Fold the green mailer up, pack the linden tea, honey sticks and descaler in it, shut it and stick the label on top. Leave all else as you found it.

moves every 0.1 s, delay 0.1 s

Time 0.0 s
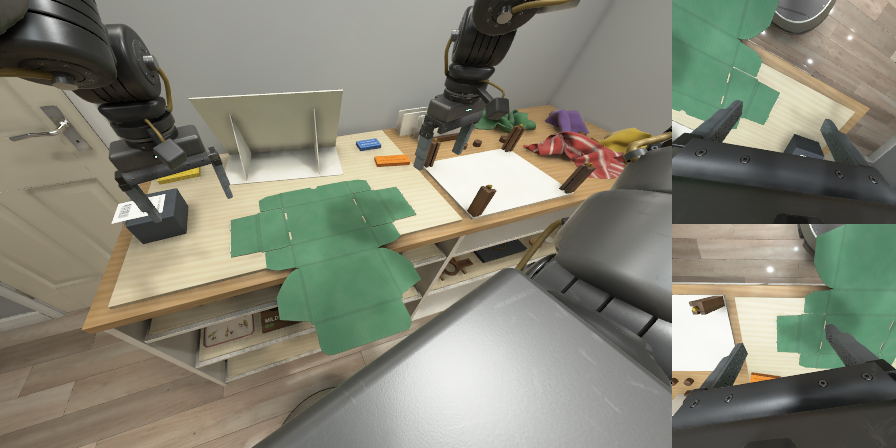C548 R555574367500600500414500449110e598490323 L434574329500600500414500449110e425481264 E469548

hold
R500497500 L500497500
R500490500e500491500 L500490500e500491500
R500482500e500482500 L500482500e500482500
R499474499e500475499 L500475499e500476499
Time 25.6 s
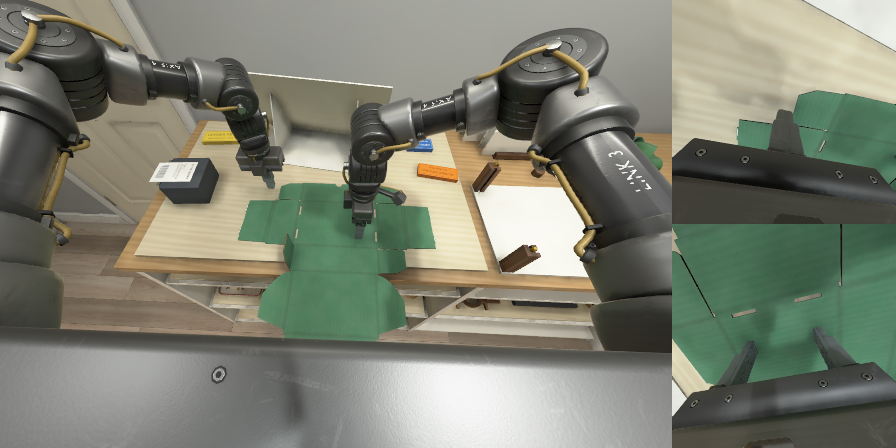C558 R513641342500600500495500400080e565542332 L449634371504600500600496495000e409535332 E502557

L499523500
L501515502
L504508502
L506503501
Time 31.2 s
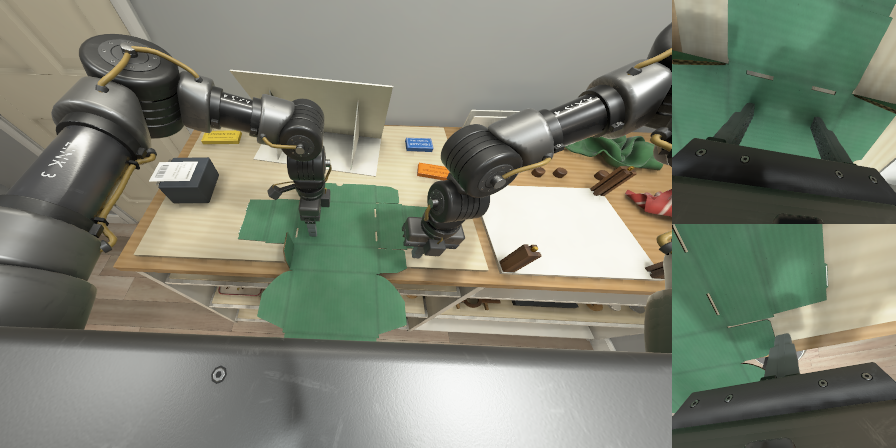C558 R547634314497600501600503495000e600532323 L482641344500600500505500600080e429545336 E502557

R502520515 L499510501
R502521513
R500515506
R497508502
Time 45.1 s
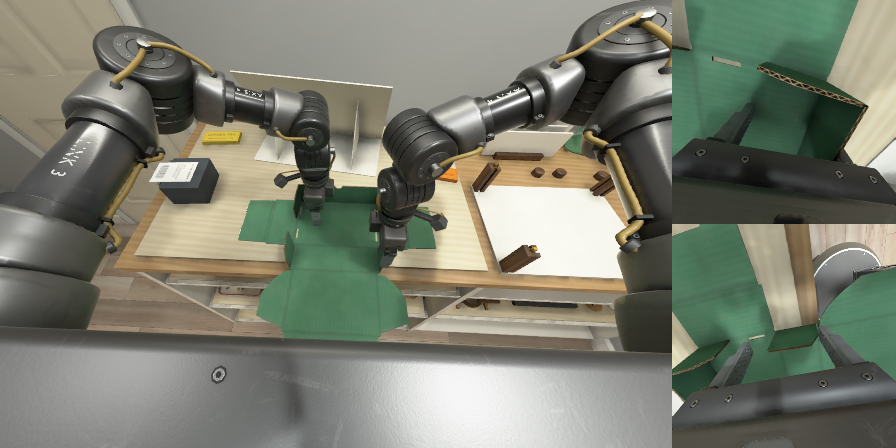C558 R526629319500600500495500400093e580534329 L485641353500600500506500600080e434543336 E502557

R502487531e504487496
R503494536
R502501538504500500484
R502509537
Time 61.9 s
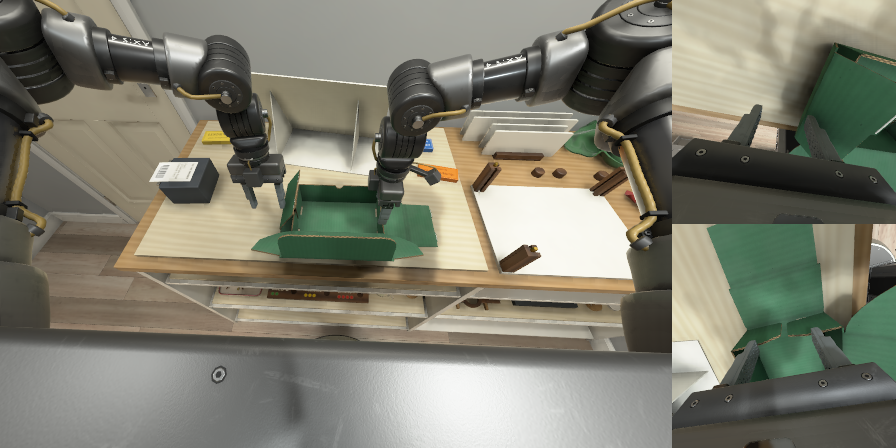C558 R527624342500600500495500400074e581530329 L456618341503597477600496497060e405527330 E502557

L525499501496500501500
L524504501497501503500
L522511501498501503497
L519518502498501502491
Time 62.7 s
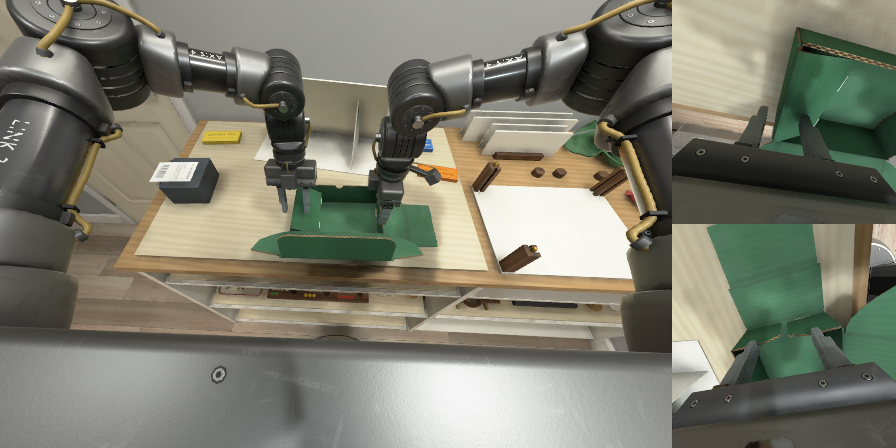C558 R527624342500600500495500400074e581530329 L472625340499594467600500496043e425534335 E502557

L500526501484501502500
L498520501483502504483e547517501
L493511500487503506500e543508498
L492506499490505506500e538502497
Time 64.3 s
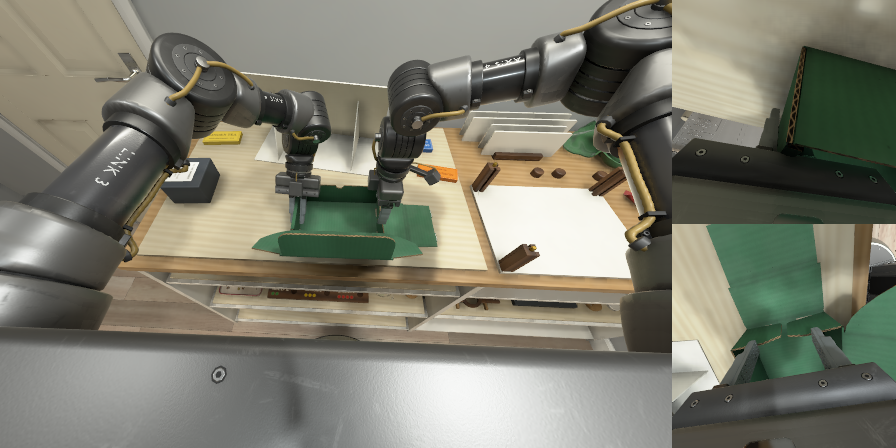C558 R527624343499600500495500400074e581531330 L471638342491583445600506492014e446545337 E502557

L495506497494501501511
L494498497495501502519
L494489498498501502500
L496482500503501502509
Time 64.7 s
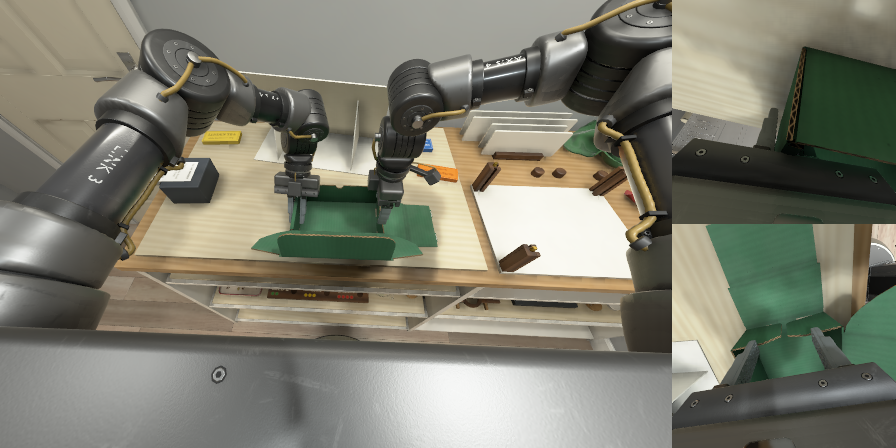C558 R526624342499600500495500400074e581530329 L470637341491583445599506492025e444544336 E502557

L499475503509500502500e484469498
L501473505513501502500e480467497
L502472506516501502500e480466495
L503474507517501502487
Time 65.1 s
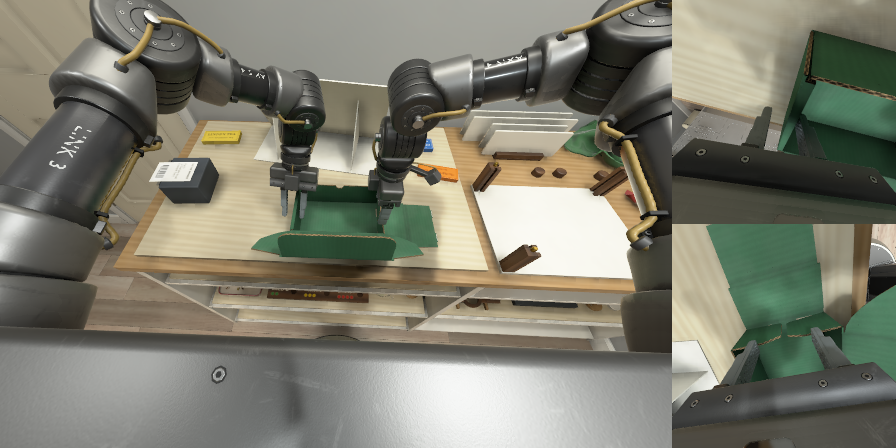C558 R527624342500600500495500400073e581530329 L469628341488589456599510492034e438533335 E502557

L504478507516501503500
L506483507516501503466
L507490506516501504500
L507495505515501505500
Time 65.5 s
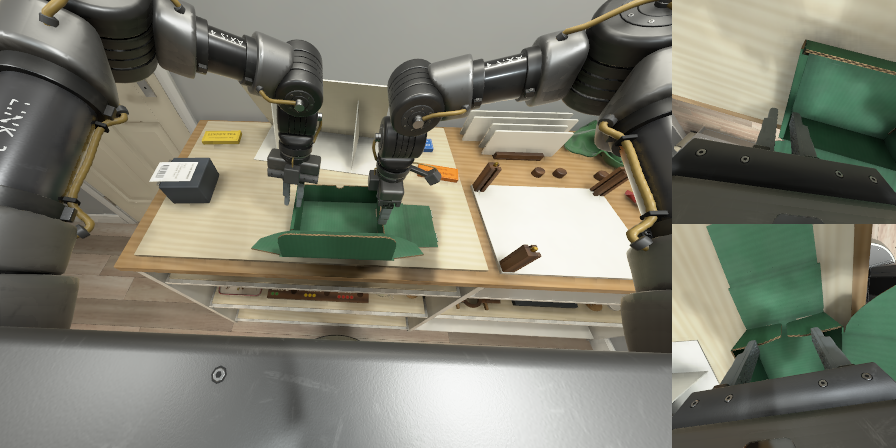C558 R527624342500600500495500400073e581530329 L471619343484596478599515493011e434522333 E502557

L505506504510501503500
L502517503
L500520502
L500516502
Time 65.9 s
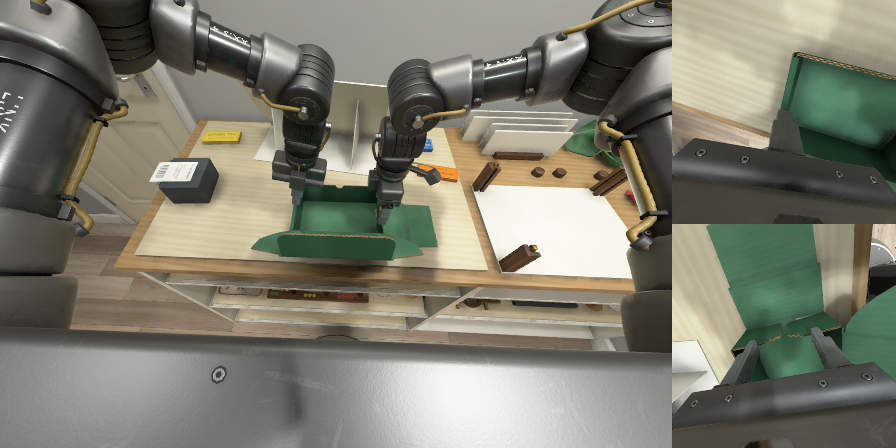C558 R526624342499600500495500400073e581530329 L472620344480598493598520495000e436521332 E502557

L501512502
L501514501
L500514501
hold
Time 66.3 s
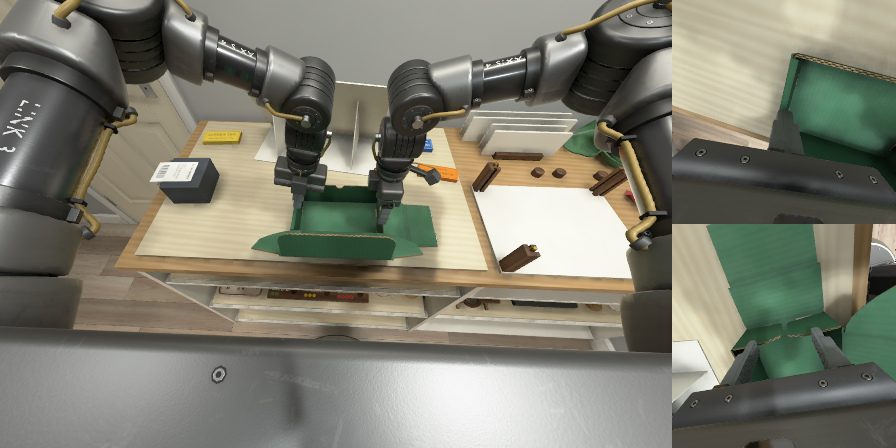C558 R526624343499600500495500400074e581531329 L472623344479598494598521495000e437523334 E502557

L500513501498500500500
hold
hold
R513494503499495500468 L504494503496499486510
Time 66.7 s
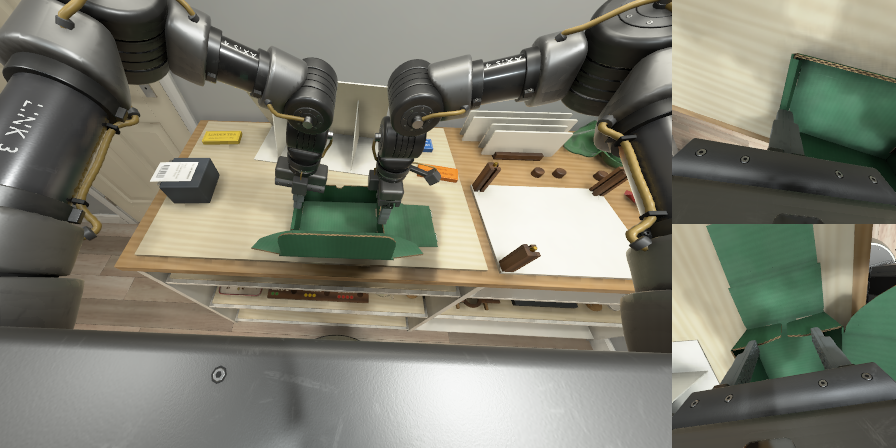C558 R527624343500600500495500400074e581531329 L472623344478597494598521495000e438523334 E502557

R525478505499489500460 L510479506496498476540
R531480504501479500460 L524480513502498481540
R531495496501471500460 L537495514509500492539e515499501
R534509492501466501472 L533518510508500499500e529511505
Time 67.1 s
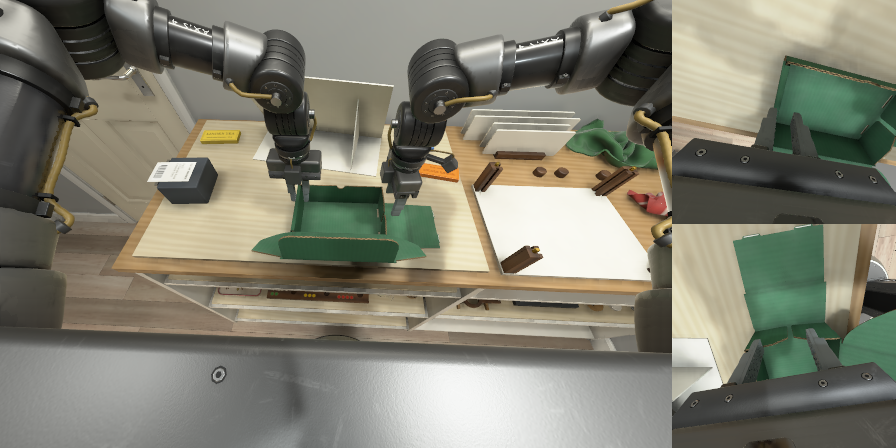C558 R535618342500600499511500401053e589525324 L477617345500600492600500497028e425521330 E502557

R536515495501465501480 L518535506504500501500
R532517496500465501500e527503490 L504545503501500500500
R527516496500465500494 L497545502
R527514494501465500500 L496537500
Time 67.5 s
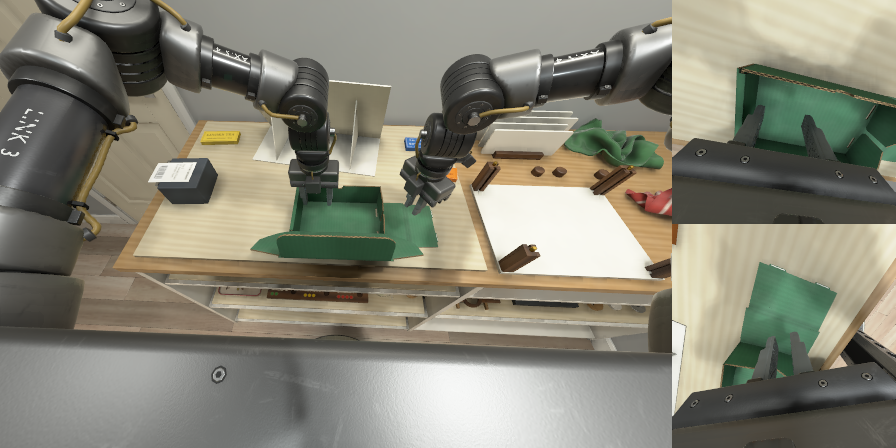C558 R547623340498600500556501417019e599527321 L485629349500600500600500497052e432529334 E502557

R531515493501464501496 L500529498
R534516493501464501500 L502521499
R532517494501465501493 L502515500
R530516494501465501500e524506486 L500511501
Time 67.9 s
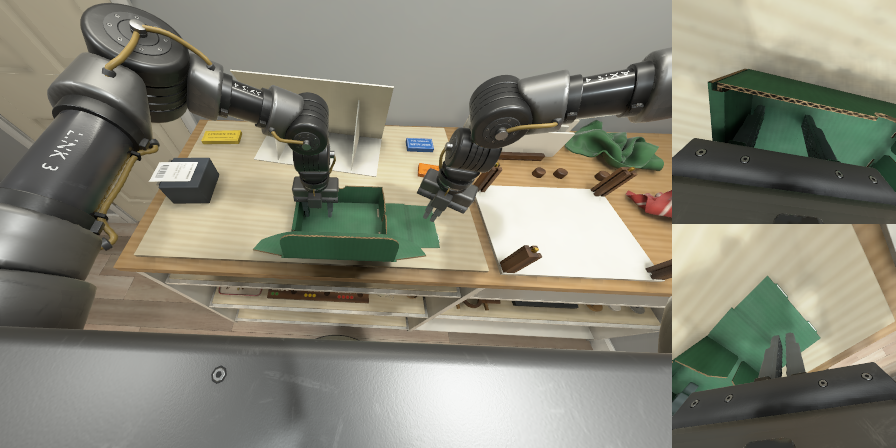C558 R560629338497600500589502454008e610530317 L485641349500600500600500496053e435538336 E502557

R527515496500467501500e521509487
R519510499500479500500e515508491
R509506501500491500500
hold
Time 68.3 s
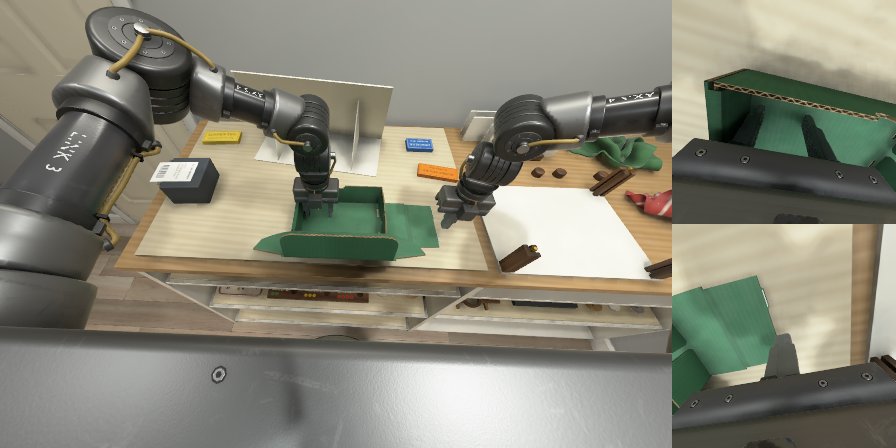C558 R571635336496600499600504495000e619533312 L485641350500600500600500496053e435539336 E502557

hold
hold
hold
hold
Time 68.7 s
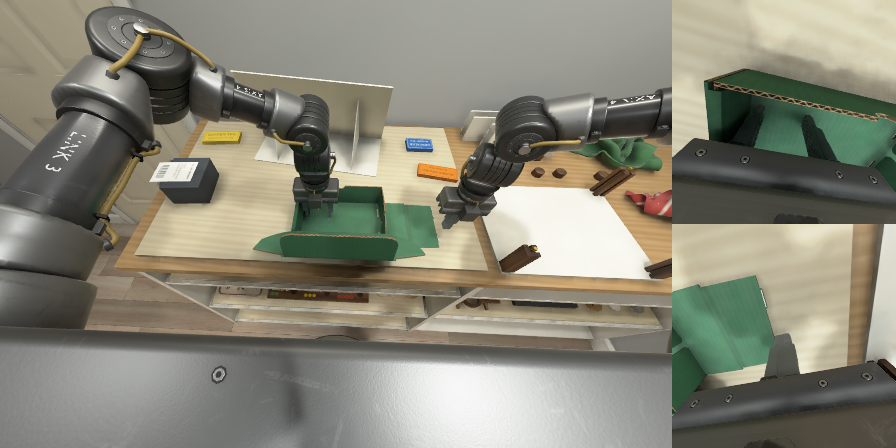C558 R571635336496600500600504497000e619533312 L485641350500600500600500496053e435539336 E502557

R501500502
hold
R501501502
hold
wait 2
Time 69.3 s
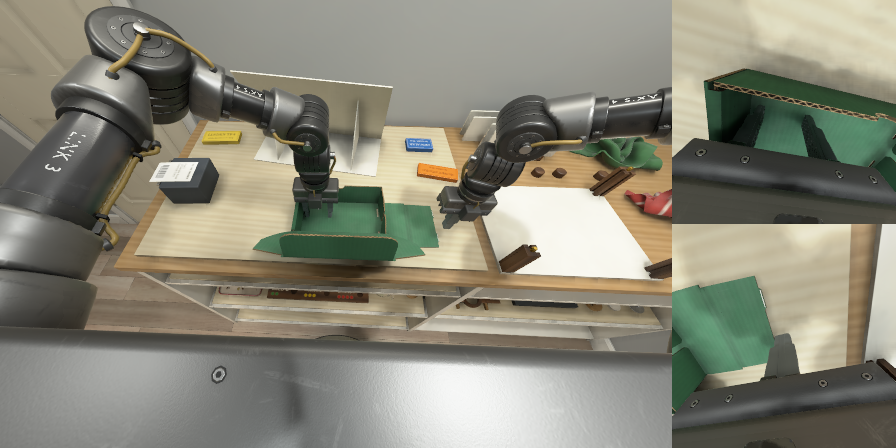C558 R571635336496600500600504496000e619533312 L485641350500600500600500496053e435539336 E502557

R501512503 L501511501
R502521503e502519502
R502522502e504521501 L502511501
R501515502e503516500
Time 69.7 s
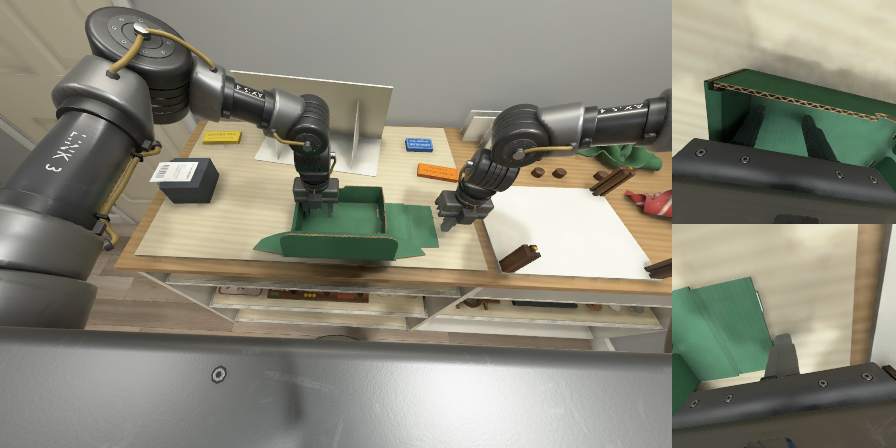C558 R572640336496600500600504496000e620537313 L485641350500600500600500496053e435539336 E502557

R497507502e498509502
R493503502e497504503
R489503502e494503505
R488502502e494500505
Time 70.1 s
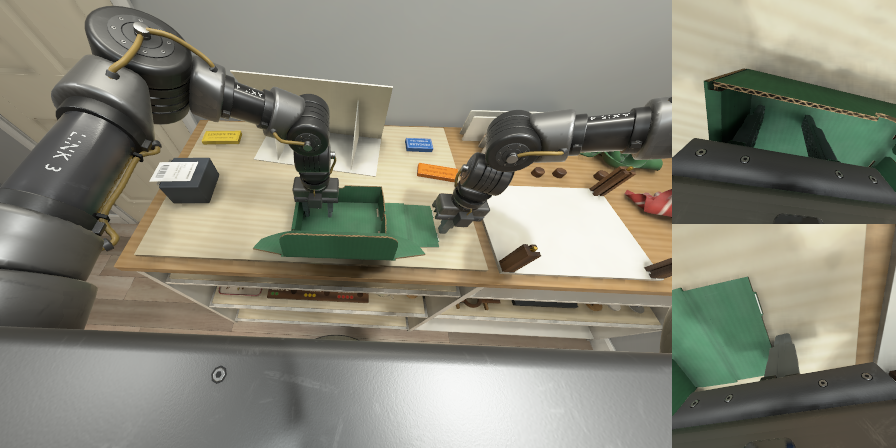C558 R571642337497600500600503496000e620541313 L485641350500600500600500496053e435539336 E502557

R490497502
R494490502500500502500
R493485503500499503500
R491484503500499504500
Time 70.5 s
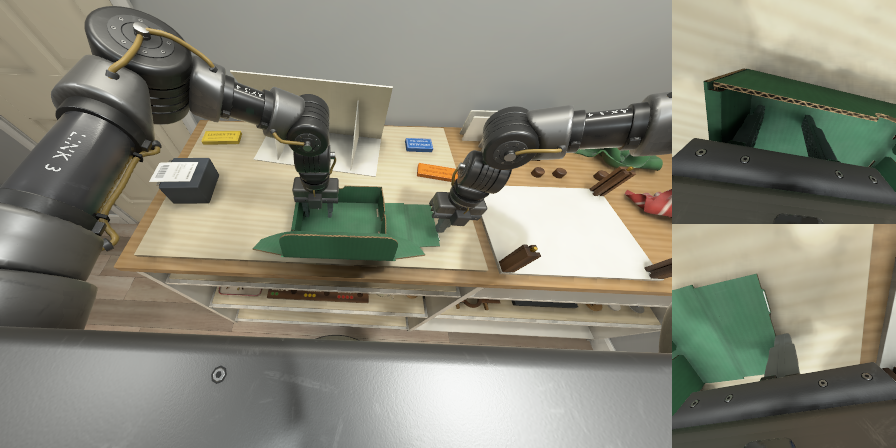C558 R568639336496600500600504496000e618540314 L485641350500600500600500496053e435539336 E502557

R486481503500500504500
R481479503500500504500
R475479503500500505500
R470483503500500505500
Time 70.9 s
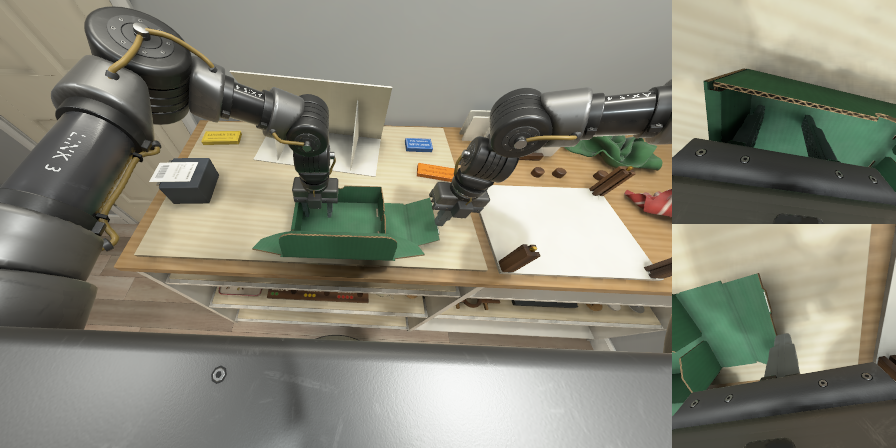C558 R564631337493600500600507497000e618535313 L485641350500600500600500496053e435539336 E502557

R466489504500500506500
R465497504500499506500e486499509
R471508504500499507500
R479517503500500507500
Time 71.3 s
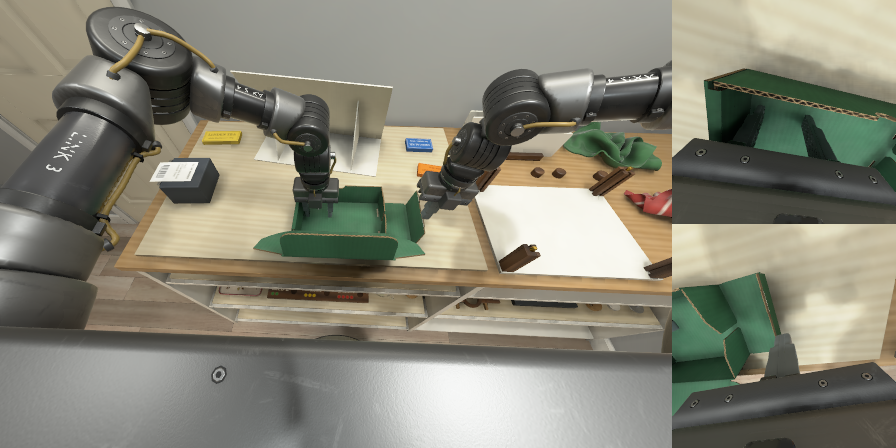C558 R552624338486599501599514497000e615532316 L485641350500600501600500496053e436539337 E502557

R493528503499500506500
R502528503
R508529501500500500500
R508527501500500496500
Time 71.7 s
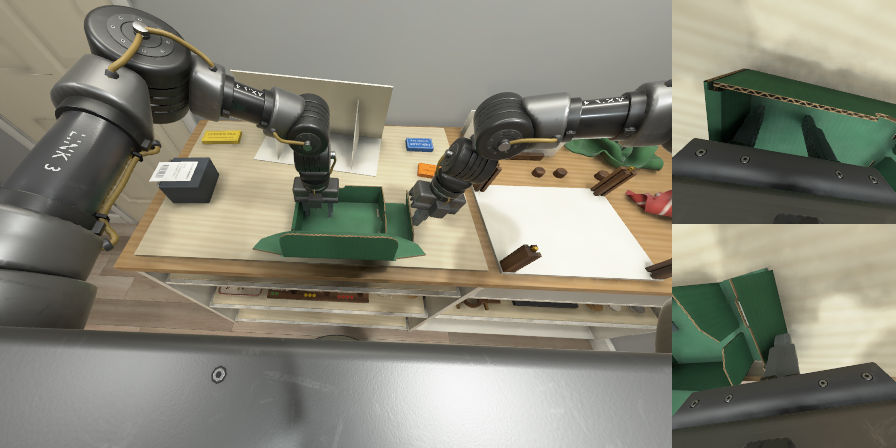C558 R550634337480598500598520497000e615539316 L485641350500600500600500496053e435538336 E502557

R506522501500500490500
R502516502500500485500
R498508503500500488500
R496503503
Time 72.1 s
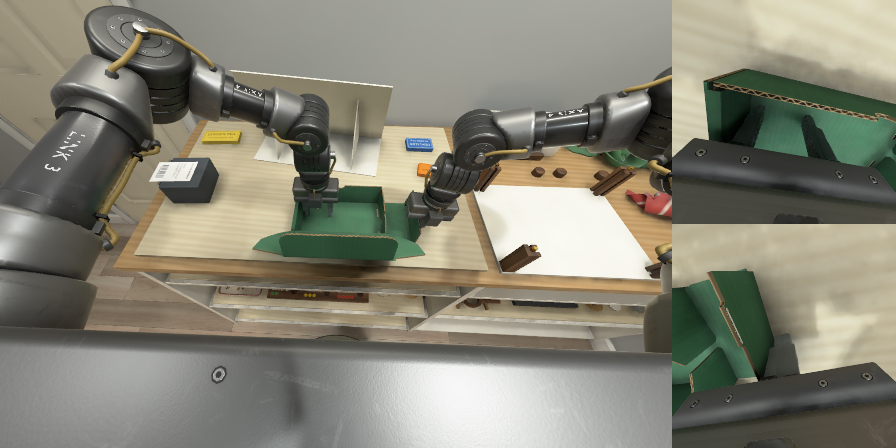C558 R552641337494600500600506496000e609543320 L485641350500600500600500496053e435539336 E502557

R496496502498500499500
R495489502496500501510e493488502
R495483503495500501507
R493481503495500501526
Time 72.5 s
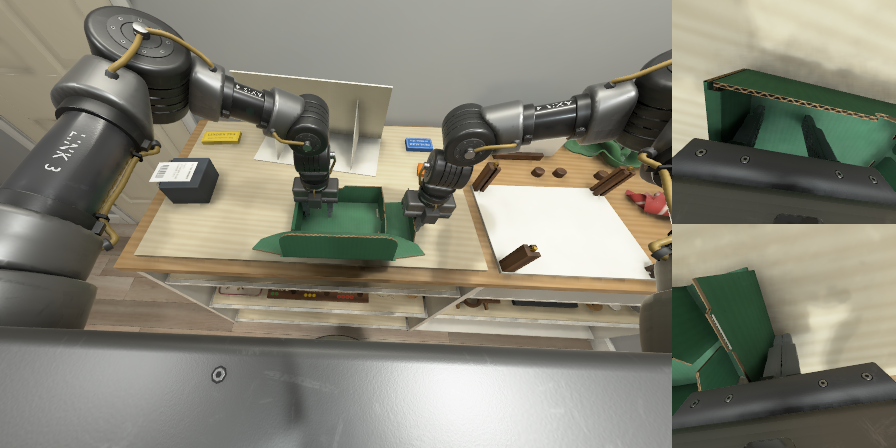C558 R552639337497600497600503496006e604541323 L485641350500600500600500496053e435539336 E502557

R491479503494500501500
R492477503493500501540
R494475503493500501540
R492476503493500501539
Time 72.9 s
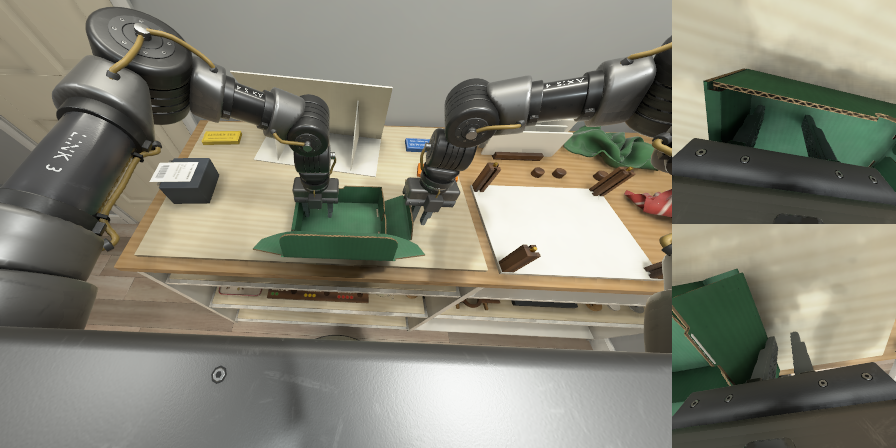C558 R550630337497599488600503496028e602535323 L485641350500600500600500496053e435539336 E502557

R488478504493500501500
R486480504494500500514
R482482504495501500500
R479486503495501500500
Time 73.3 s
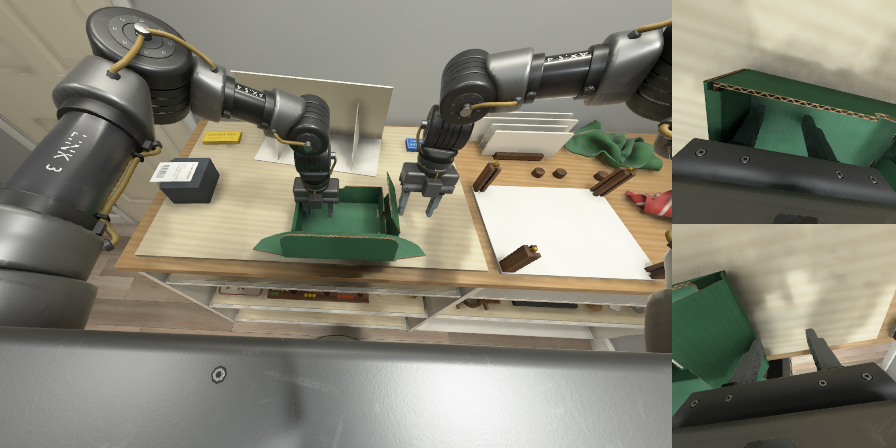C558 R546621337496598479600503496060e598529323 L485641350500600500600500496053e436539336 E502557

R477490503495500501500
R476494503495500501500
R476499503495500499500
R476504503496499498500
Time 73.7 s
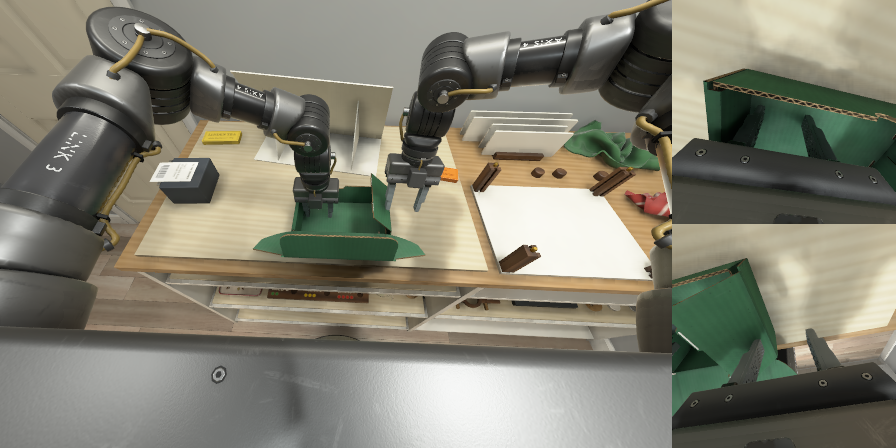C558 R536617338496596473600503495060e590528326 L485641350500600500600500496053e436539336 E502557

R479512503498499498500
R482519503498499499492
R487524503497500499500
R490527503494500500483
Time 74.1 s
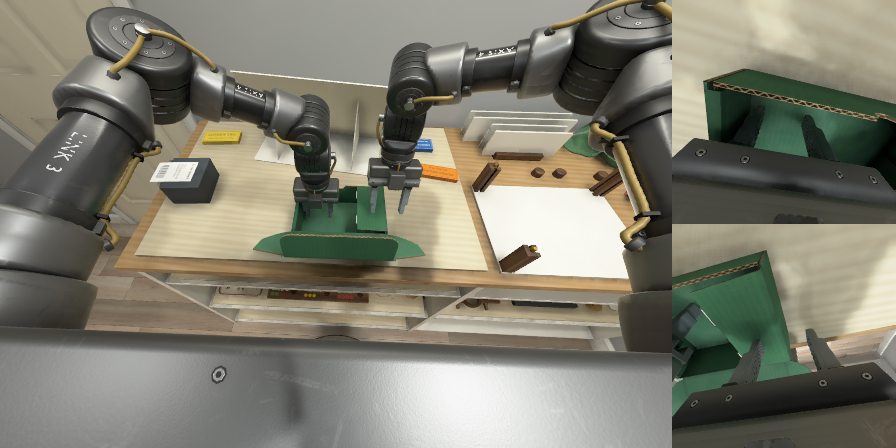C558 R528622338498595469600501497056e579531329 L485641350500600500600500496053e436539336 E502557

R494530502491500500500
R497530502487500500486
R501527501484499499500e464522504
R502520501483498498483e454516502
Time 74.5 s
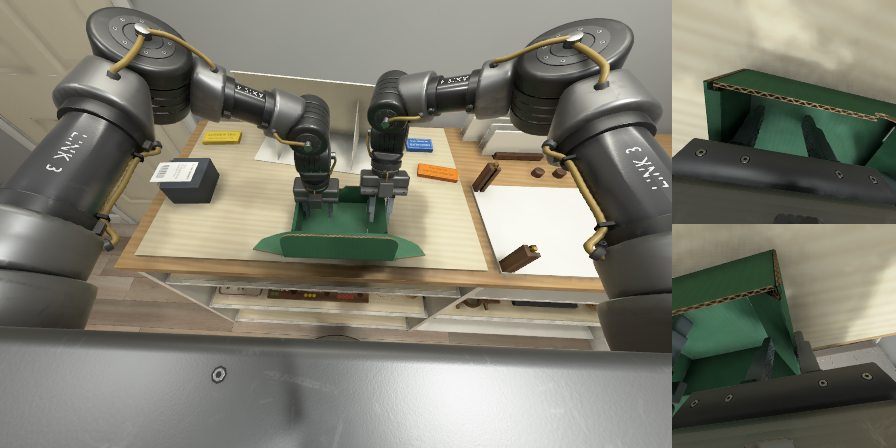C558 R526632338499590456600499497030e570540332 L485641350500600500600500496053e436539336 E502557

R507511500486497496500e457510499
R507506499490495495500e463505499
R506504499e472502498
R504504500497497496500e483501499
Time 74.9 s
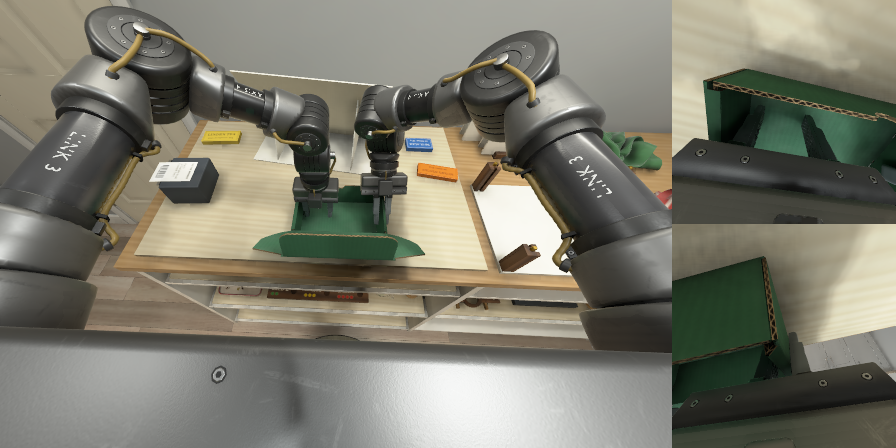C558 R528634338504581442600495500016e556543332 L485641350500600500600500496053e436539336 E502558

R504508500498498498496e490503500
R504512500e491507498
R503515500498499498500e491509498
R503517500e490510499
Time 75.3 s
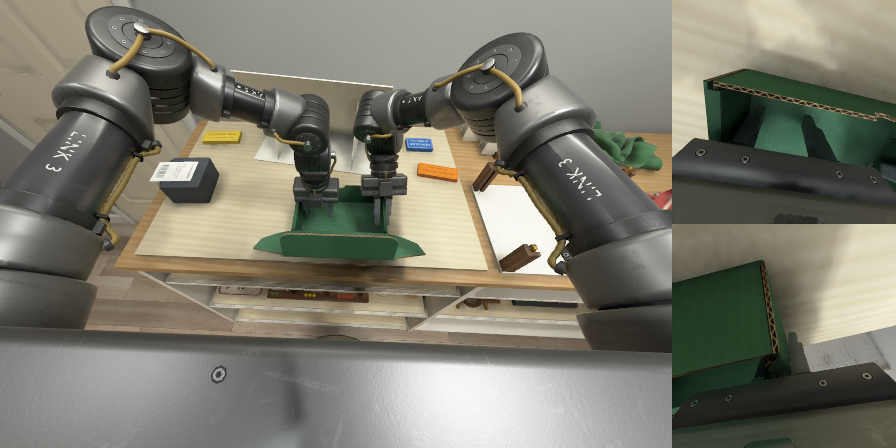C558 R529636338505580441600495501014e553544332 L485641350500600501600500496053e436539336 E502558

R502519500e490512499
R502520499e491516500
R502518498e491516500
R502516497e489515500
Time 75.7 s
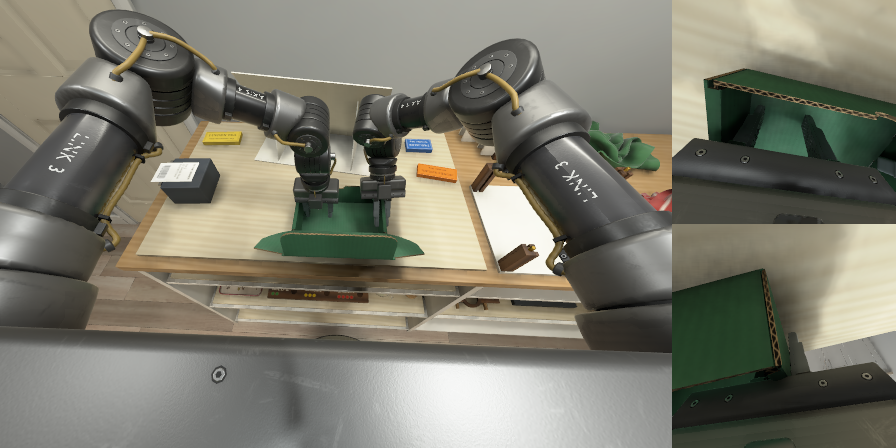C558 R529638339505583445600494501015e553545333 L485642351500600501600500496053e436540337 E502558

R502515496492499499500e484516498
Re484516498
hold
hold
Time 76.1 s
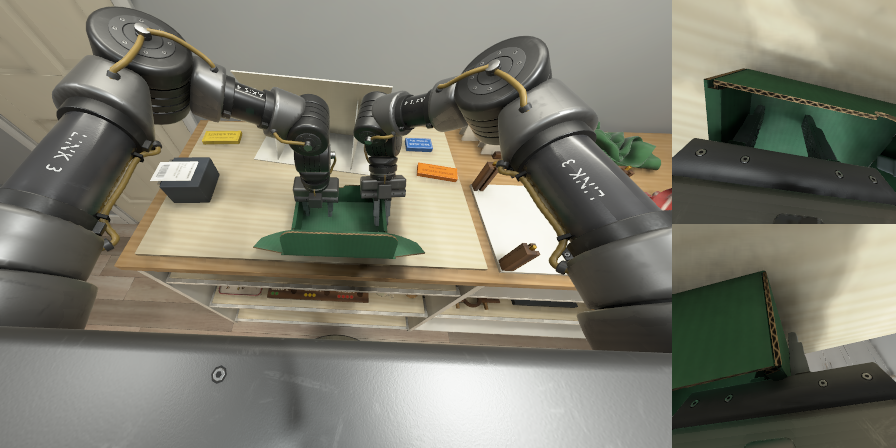C558 R529638340505584446600494501014e554544333 L485641351500600501600500497053e436539337 E502558

R503506496492499499511
R505498496494499499519
R505490497497499498500
R504481499502499497517
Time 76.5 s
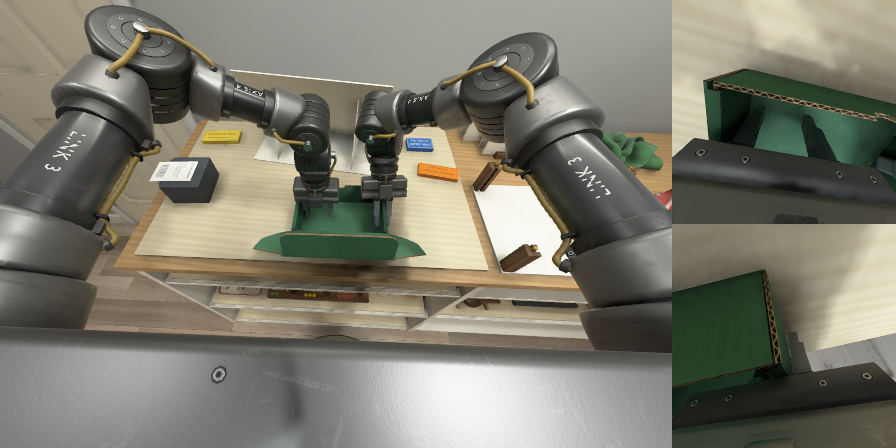C558 R529637338505583445600494501024e556543332 L485641349500600500600500496053e436538336 E502557

R502476502508499497500
R500473505513499497500
R500473507515499497500
R498474508516499497488
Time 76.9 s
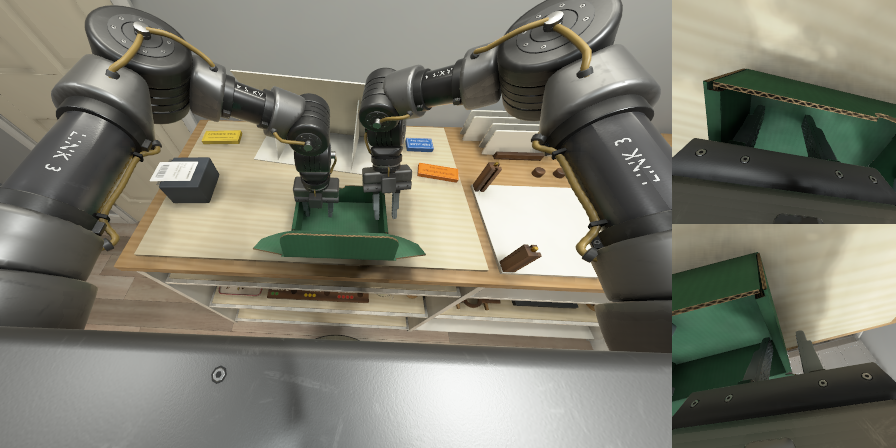C558 R530627339510590458599490501034e562534331 L485641350500600500600500496053e436538336 E502557

R497478508516499496500
R496484507516499495466
R494490506516499494500e492481495
R494495506515499494500e488485496
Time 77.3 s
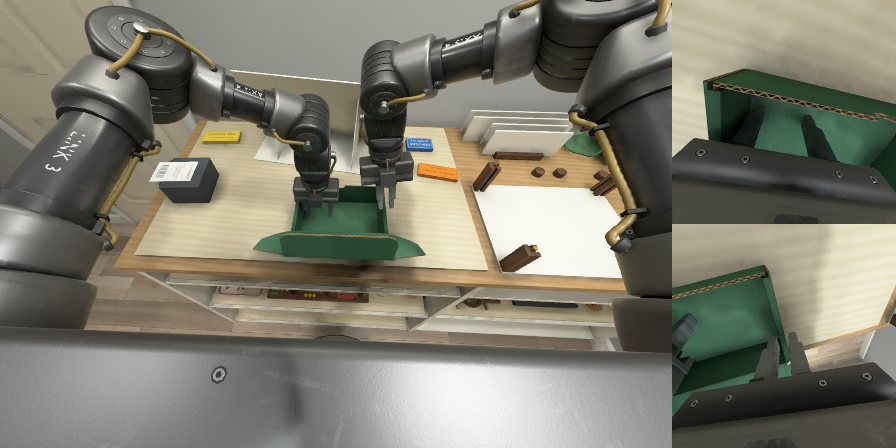C558 R528618341516597480599484500008e565523329 L485641350500600500600500496053e435539336 E502557

R496506505509499496500e489496499
R499517503
R500520502
R501516502
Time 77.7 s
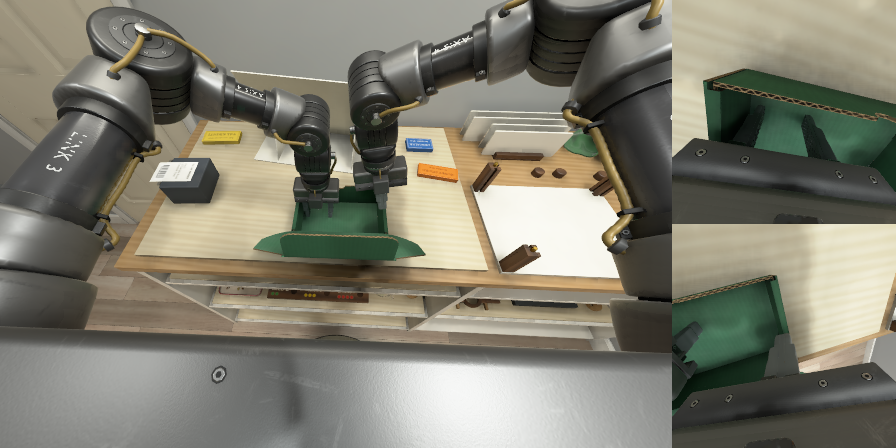C558 R527622341521597490598479499000e561523329 L485641350500600500600500496053e436539336 E502557

R501513502
R501513502
R501514502
hold
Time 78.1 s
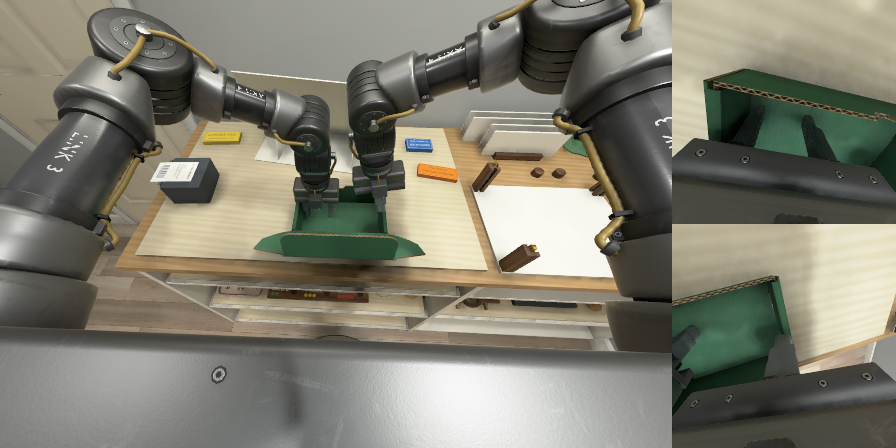C558 R527624342521597491598479498000e561524330 L485641350500600501600500496053e436539337 E502557

hold
R506493499496502516500 L502511500
R513476493493504530500
R526470478491507536500 L503511500
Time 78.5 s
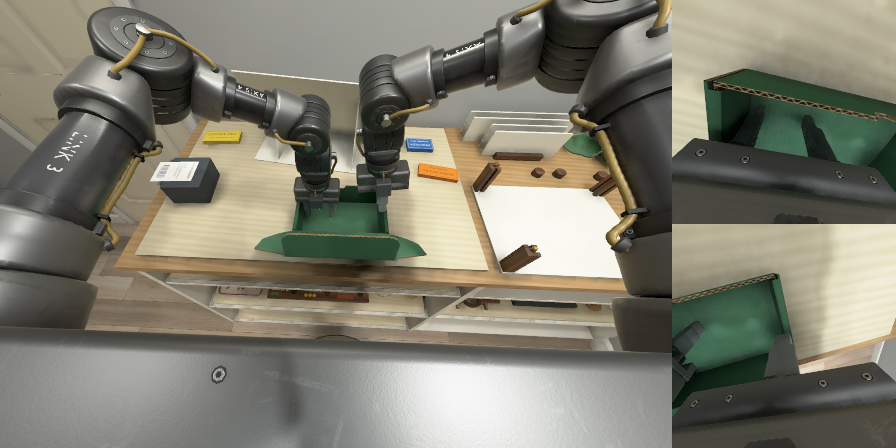C558 R528621341509599489599490497000e567523329 L486641350500600500600500496052e437539336 E502557

R534476462490508535500
R537483453489508533500e614526448
R537486453488507532500e602531437
R533492452489507530500e588536431
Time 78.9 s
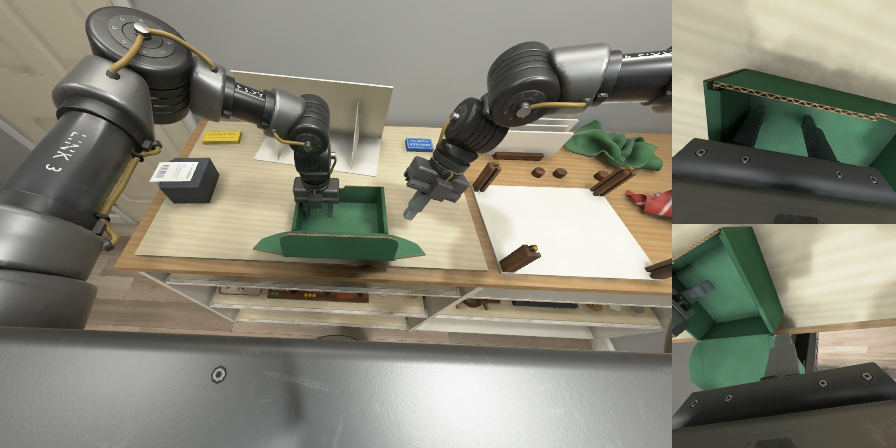C558 R540612326463590478593535485000e613528315 L485641350500600500600500496052e436539336 E502557

R525501452491507527500e569540433
R506515459494505519500e540537456
R489524471497503511500e516529483
R479514490499502505500e497515503
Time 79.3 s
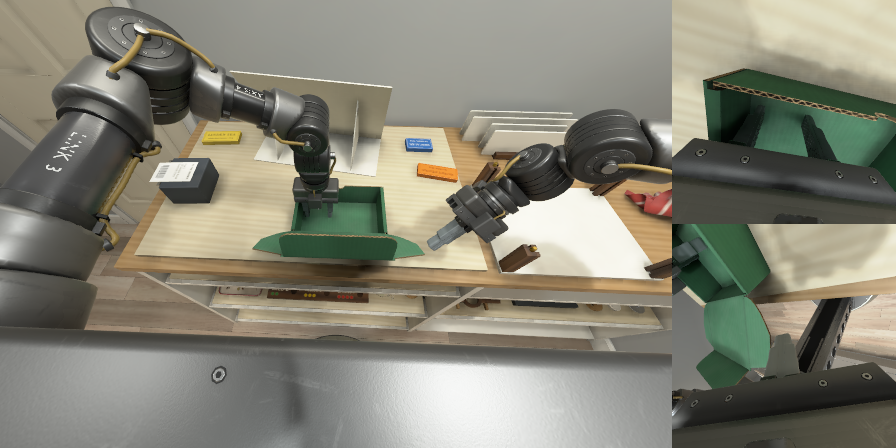C558 R546615306434570474575561473000e641545291 L485641350500600501600500496052e435539336 E502558

R479494510e490498514
R485480523500499499500
R491475528499498497500
R486477529499497494500
